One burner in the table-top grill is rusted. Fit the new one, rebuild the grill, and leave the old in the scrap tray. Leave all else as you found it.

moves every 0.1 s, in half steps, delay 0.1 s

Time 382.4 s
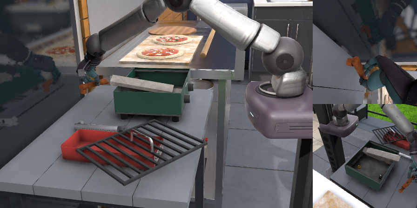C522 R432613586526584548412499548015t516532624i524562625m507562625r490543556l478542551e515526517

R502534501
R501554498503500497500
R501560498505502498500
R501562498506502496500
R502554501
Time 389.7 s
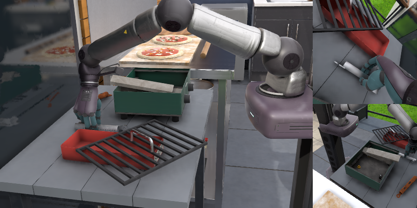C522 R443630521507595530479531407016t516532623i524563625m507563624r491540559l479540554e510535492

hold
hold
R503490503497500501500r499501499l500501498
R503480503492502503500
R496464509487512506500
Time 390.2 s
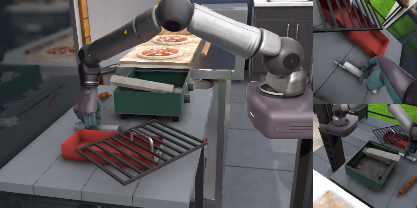C522 R443630521507595530479530407015t516533623i524563625m507563624r490541557l478541552e510535492

R490454513479522509500r500502499
R482444519472536513500
R477440526466548517500
R471438530462560522500
R468440533461568528500
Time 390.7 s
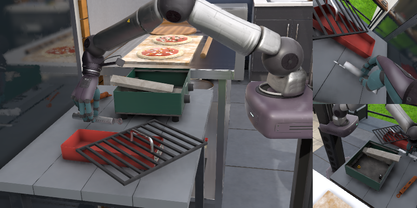C522 R440621523504599513459513410015t516533623i524563625m507563624r490543556l478541551e512530498

R465446534461576534500
R464452533463580539500
R464464531466584545500
R465476529470584549500
R468490528476582551500
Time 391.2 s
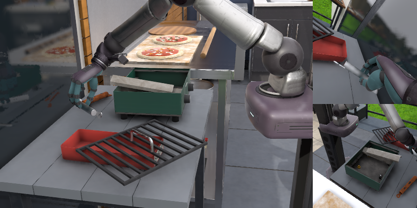C522 R431612528480597490421478443015t516533623i524563625m507563624r490543556l478541551e518521504

R471498525482580551500e519476512
R474504522489576550500e504494495
R475508520494572549500
R476510517501566548500
R477512515505560547500
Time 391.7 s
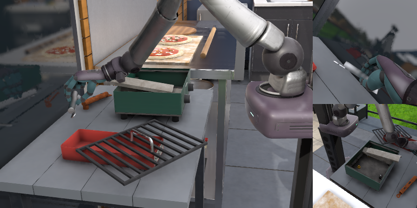C522 R423610533444583499417445490015t516533623i524563625m507563624r490543556l478541551e521516505

R482518512509552544500
R486528509511542543500
R492542505512528537500
R497552503511516532500
R501558503508506523500
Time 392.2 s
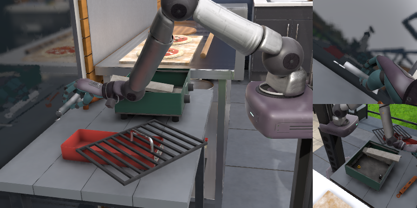C522 R419615535427564521436424510015t516533623i524563625m507563624r490543556l478541551e513529493

R504560501505502515500
R504554501503500508500
R504548501
R502536501
R502524501
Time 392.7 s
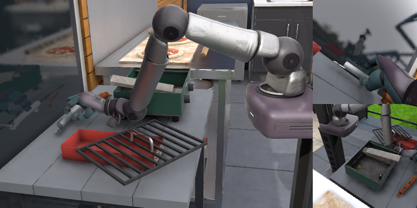C522 R419626536422557525443418508015t516533623i524563625m507563624r490543556l478541551e507542492

R502514501
R502508501
hold
hold
Rt502518494i499492498
R502502501499500497500t501509497i499496499m499495498
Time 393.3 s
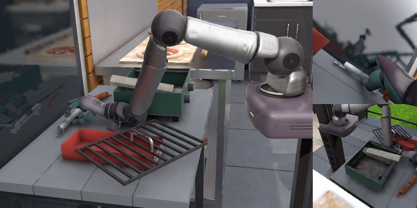C522 R419628536422557525443418508015t516533623i524563625m507563624r490543556l478541551e506545493

R502500501498500495500t500499500i500500499m500501500
R502498501496500488500t500497500i500502500m500502500
R502494501495502481500t500495500i500504500m500504500
R503492499492502471500t500492500i500507500m500506500r500498502l500499501
R503488499489504461500t499491501i500506501m500506501r500499504l500499503
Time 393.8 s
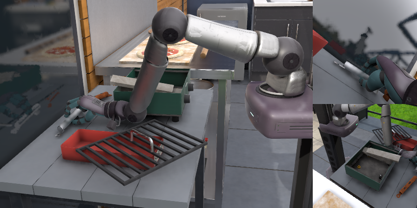C522 R419629536425561524439421509021t516530623i524566625m506566625r490543556l478541551e507543493

R502488501486504447500i500503501r500497504l501498507
R500490500481504437500t499494501r500499506
R499494504466498438500r500499503l500500503
R497496507453494443500t500495501r500500502l500500502
R498494512449494454500t500497501r500500502l500500502
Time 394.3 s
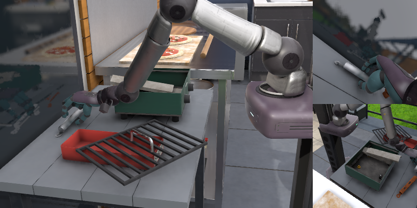C522 R419628535450585517417447518034t515522624i524571626m507572626r490540562l479539557e513528496

R499494514454494463500i500501500
R498494512460494471500r500500502
R496494511463494475500t501500500r500500502
R493492512462494477500t500502500
R492490514462496477500
